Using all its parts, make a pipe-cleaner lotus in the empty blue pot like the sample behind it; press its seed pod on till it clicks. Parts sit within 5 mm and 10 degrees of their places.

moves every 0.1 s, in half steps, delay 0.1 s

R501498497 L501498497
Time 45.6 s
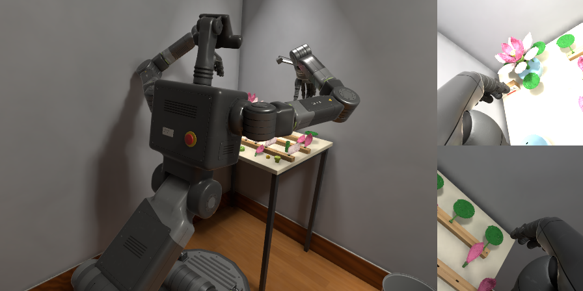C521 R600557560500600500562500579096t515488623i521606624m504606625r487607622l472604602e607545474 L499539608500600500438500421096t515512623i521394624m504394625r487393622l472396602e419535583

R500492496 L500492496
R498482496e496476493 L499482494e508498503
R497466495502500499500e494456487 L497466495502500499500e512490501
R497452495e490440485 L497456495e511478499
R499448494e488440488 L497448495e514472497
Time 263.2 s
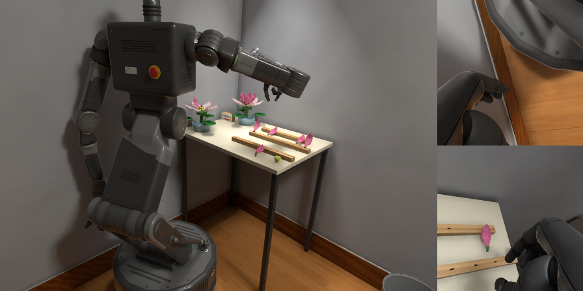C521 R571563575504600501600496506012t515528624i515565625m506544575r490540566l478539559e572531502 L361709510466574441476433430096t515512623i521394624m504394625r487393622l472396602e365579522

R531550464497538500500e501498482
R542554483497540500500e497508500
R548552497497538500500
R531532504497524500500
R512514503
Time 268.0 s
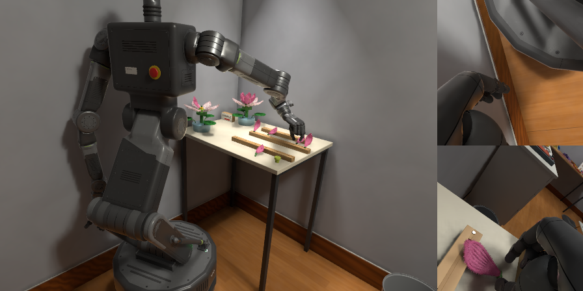C521 R608614576513598487567482428012t515528624i515566625m506544575r490540566l478539559e563538532 L361709510466574441476433430096t515512623i521394624m504394625r487393622l472396602e365579521

hold
hold
hold
Rt500505500i500495500
hold
Rt500505500
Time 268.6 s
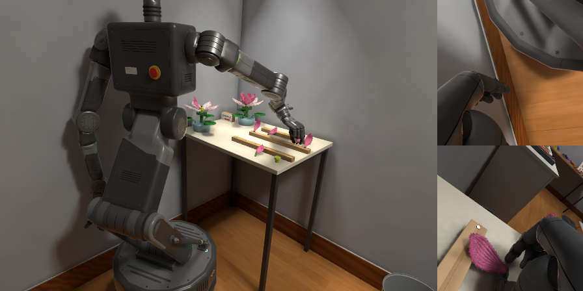C521 R608617575513598487567482428009t515530624i515564626m506544575r490540566l478539559e562540533 L361709510466574441476433430096t515512623i521394624m504394625r487393622l472396602e365579521

Rt500504500i501495500
Rt500504500i501495500
Rt500504500i501495500
Rt500502500i500498500
Rt500503499i500496499m500500499
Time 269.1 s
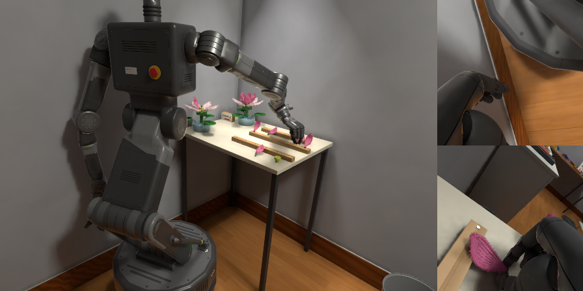C521 R608617575513598487567482428001t515535625i516558626m506544575r490540566l478539559e562540533 L361709510466574441476433430096t515512623i521394624m504394625r487393622l472396602e365579521

Rt500508497i501491496m500500497r500500497l501500498
Rt501508497
R502492503t501509497i502491497m500500497l501501497
R506480508i501492498m500500497r500500497l501500497
R514466519m500500497
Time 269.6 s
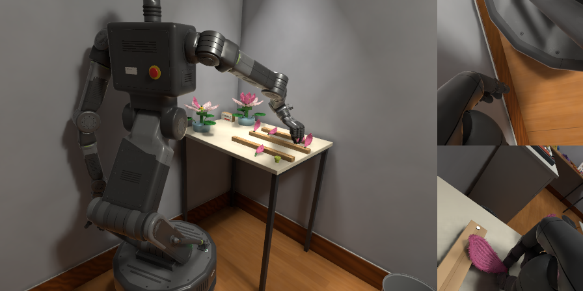C521 R609616575513598487567482428000t515535624i516557625m506544571r490540563l479540557e562539533 L361709510466574441476433430096t515512623i521394624m504394625r487393622l472396602e365579521

R522460533502498499500m500500497r500500497l500500498
R525458544503490498500
R519458546505478496500m500500497r500500497l500500498
R507460542506468495500e521470484
R496458541508462494500m500500497r500501497l500501498e527472472
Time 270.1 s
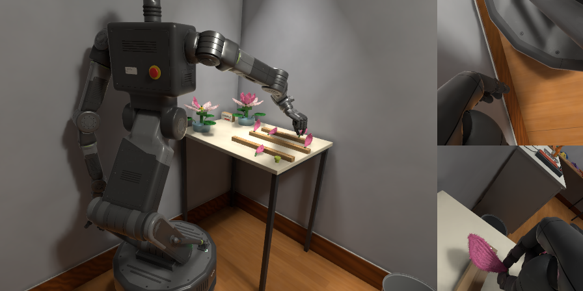C521 R614607584516598491574482435000t515536624i516557626m506544567r491540559l479540554e562535536 L361709510466574441476433430096t515512623i521394624m504394625r487393622l472396602e365579521

R484462539509460496500e527472462
R474468535509460498500m500500497l500501499e524480459
R466470528509460498500r499501499l500501499
R461474524509460498500
R462478519510462500500
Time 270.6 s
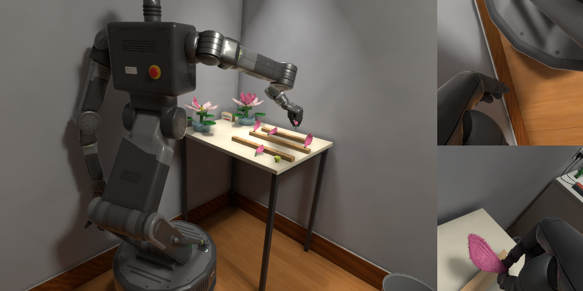C521 R608598593520598505591484463000t515536624i516557626m506544564r490541557l478541552e569529527 L361709510466574441476433430096t515512623i521394624m504394625r487393622l472396602e365579522

R460482517510462500500m500501499r500502499
R466484521510460500500
R472488529508460501500
R489490546510462503500
R511490567510462503500
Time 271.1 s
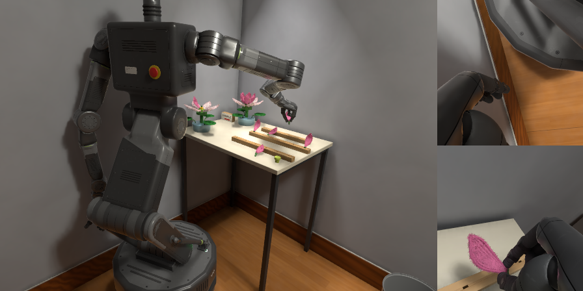C521 R600594599515597519599486494000t515536624i516557626m507545563r490543556l478541551e572526517 L361709510466574441476433430096t515512623i521394624m504394625r487393622l472396602e365579522

R527490582510460503500e497492520
R533490588511460504500e496492531
R533490580511460504500
R529492571509460506500
R523492558509460506500
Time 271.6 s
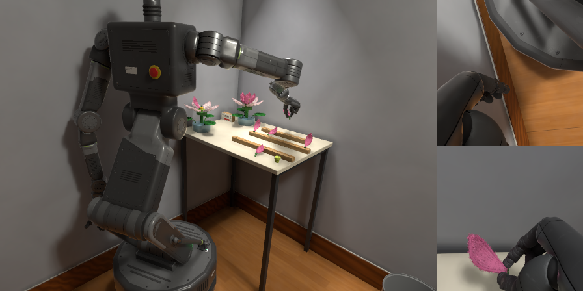C521 R606592618503595530596488527000t515536624i516557626m507545563r490543556l478541551e572525522 L361709510466574441476433430096t515512623i521394624m504394625r487393622l472396602e365579522

R518494547509460506500
R508496531509460506500
R497494520508462507500
R488494507508462507500
R478496497508462507500
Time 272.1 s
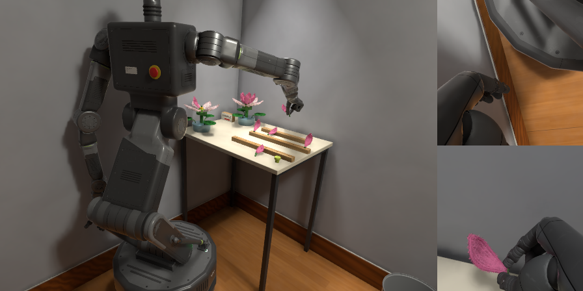C521 R608591627486593535582491557000t515536624i516557626m507545563r490543556l478541551e571524526 L361708510466574441476433430096t515512623i521394624m504394625r487393622l472396602e365579522

R464500485505460506500
R450498477503460508500
R436498471504460509500
R422498463504460509500
R413500458504460509500
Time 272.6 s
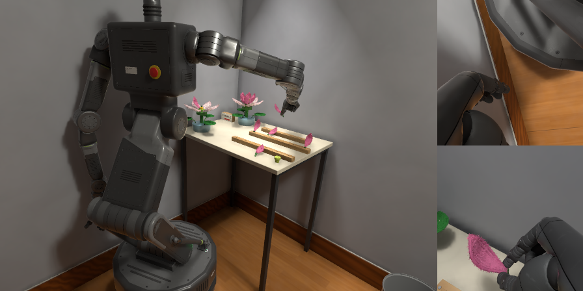C521 R595591622469590531558492581000t515536624i516557626m507545563r490543556l478541551e572525518 L361708510466574441476433430096t515512623i521394624m504394625r487393622l472396602e365579522

R404500452503460510500
R399502449500462510500e506498448
R399502449500464510500e505494454
R396502448500466510500
R397504450500466510500
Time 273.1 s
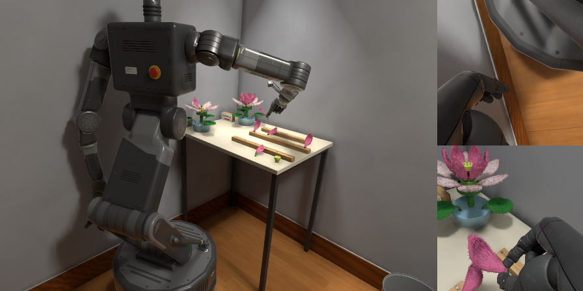C521 R571591609454586521531493595000t515536624i516557626m507545563r490543556l478541551e574526505 L361709510466574441476433430096t515512623i521394624m504394625r487393622l472396602e365579522

R402504453499464508500
R413506461497462510500
R427506473497460510500
R440506487497458510500
R451508495497458510500
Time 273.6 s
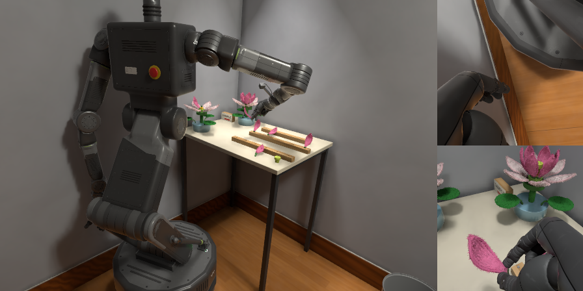C521 R549592598444583504500495600000t515536624i516557626m507545563r490543556l478541551e573528499 L361709510466574441476433430096t515512623i521394624m504394625r487393622l472396602e365579522

R453510498496460511500
R454512495494460509500
R455514494494460509500e489518548
R464510495495468506500e490512540
R480506497
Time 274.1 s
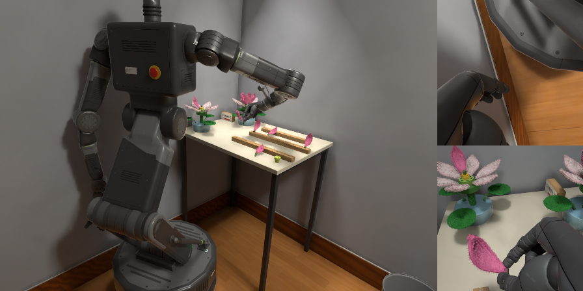C521 R538595595440577480466497594000t515536624i516556626m507545563r490543556l478541551e571534510 L361709510466574441476433430096t515512623i521394624m504394625r487393622l472396602e365579522

hold
R500502500500500500500
hold
hold
R482508496497484502500
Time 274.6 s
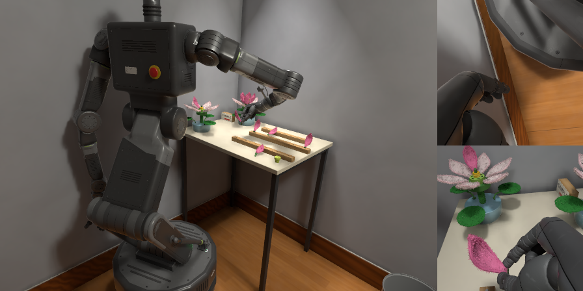C521 R536595595440577478462497592000t515536624i516556626m507545563r490543556l478541551e570535512 L361709510466574441476433430096t515512623i521394624m504394625r487393622l472396602e365579522

R466520488495470506500
R460530480493462508500
R468536474492462506500
R481538472494466505500
R495536474495472504500
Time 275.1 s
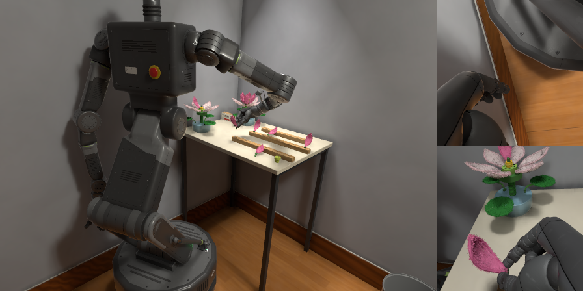C521 R529602589445573459439499579000t515536624i516556626m507545563r490543556l478541551e566540520 L361709510466574441476433430096t515512623i521394624m504394625r487393622l472396602e365579522

R502534483497482502500
R502532493497490500500
R499522498
hold
R501500502500500500500
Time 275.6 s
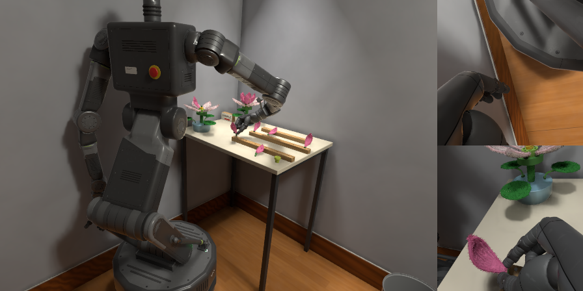C521 R530609585449571451431500572000t515536624i516556626m507545563r490543556l478541551e562544525 L361709510466574441476433430096t515512623i521394624m504394625r487393622l472396602e365579522

hold
Ri502491497
R501500504501504502500
R504500505502510503500
R508502504505516506500
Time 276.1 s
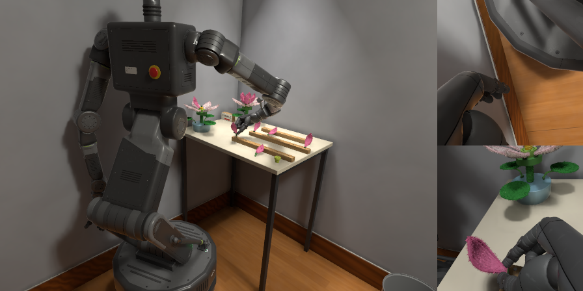C521 R530609585448571453432499573000t515536624i517556626m507545563r490543556l478541551e562544525 L361709510466574441476433430096t515512623i521394624m504394625r487393622l472396602e365579522

R510502503506518508500
R507504502505516506500
R502504503
R500504503
R498504501
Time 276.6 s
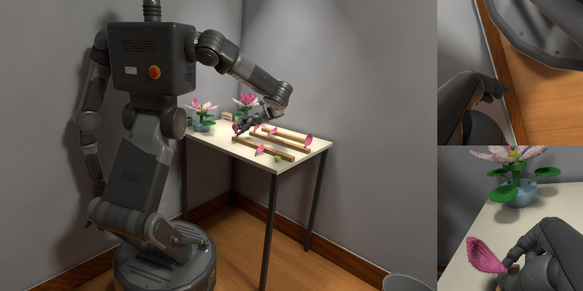C521 R531610586440570462441493580000t515536624i517556626m507545563r490543556l478541551e563546520 L361709510466574441476433430096t515512623i521394624m504394625r487393622l472396602e365579522

R498504501
R501504502
Rt502508498
R498502501e502494503
hold
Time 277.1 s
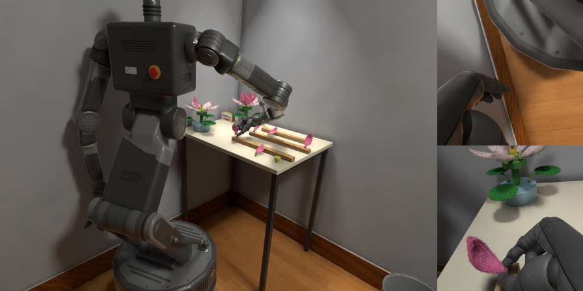C521 R531611586440570461441493580000t515535624i517556626m507545563r490543556l478541551e563546520 L361709510466574441476433430096t515512623i521394624m504394625r487393622l472396602e365579522

R498500504
R501500504
R500500503
R500500500
hold
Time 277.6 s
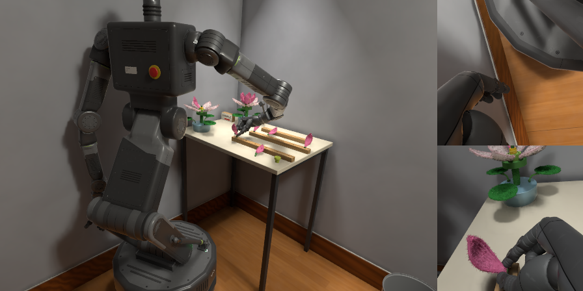C521 R531611586440570461441493580000t516535624i517556626m507545563r490543556l478541551e563546521 L361709510466574441476433430096t515512623i521394624m504394625r487393622l472396602e365579522

hold
R500500503
hold
hold
R500504503
R498510501
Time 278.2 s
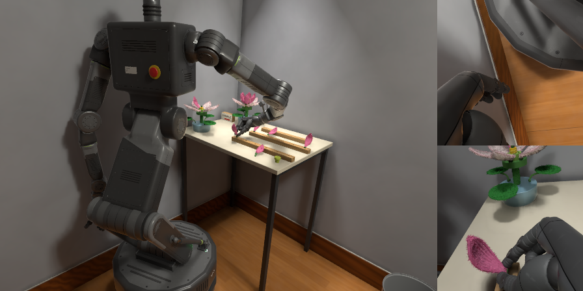C521 R531611586440570461441493580000t516535624i517556626m507545563r490543556l478541551e563546521 L361709510466574441476433430096t515512623i521394624m504394625r487393622l472396602e365579522

R498512501500500497500
R500510500502500496500
hold
hold
R498502501t501507498i500492497
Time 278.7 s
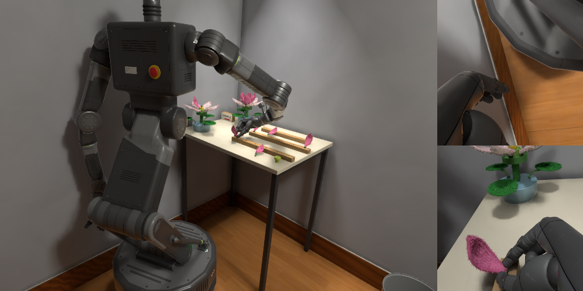C521 R531613586441571462441493580000t516536624i517556626m507545563r490543556l478541551e562546521 L361709510466574441476433430096t515512623i521394624m504394625r487393622l472396602e365579522

Rt500504499i500495498m500500502r500499501l500500501
Rt500505499i500494498m500499503r500499502
Rt500503499i501497499m500500501r500500501
Rt499500500i501500500m500500498r500501499l500500499
Rt500499500i501500500m500500498
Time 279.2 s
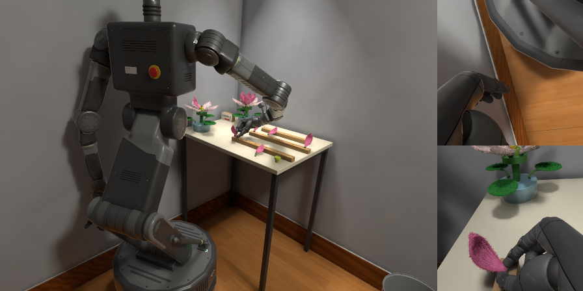C521 R531613586441571462441493580000t517536624i516557626m507545565r490543557l478541552e562546521 L361709510466574441476433430096t515512623i521394624m504394625r487393622l472396602e365579522

Rt500498500i500501500m500500499
Rt500497500i500501500
Rt499496500i499502499
Rt499495500i499503499
Rt499494501
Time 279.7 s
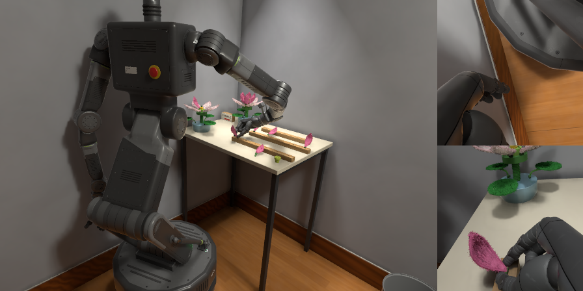C521 R531614586441571462440493580003t517534624i516560625m507545563r490543556l478541551e562546521 L361709510466574441476433430096t515512623i521394624m504394625r487393622l472396602e365579522

R501500502i500501501
Rt498495501i500500501
R504496505
R509490508
R513484510
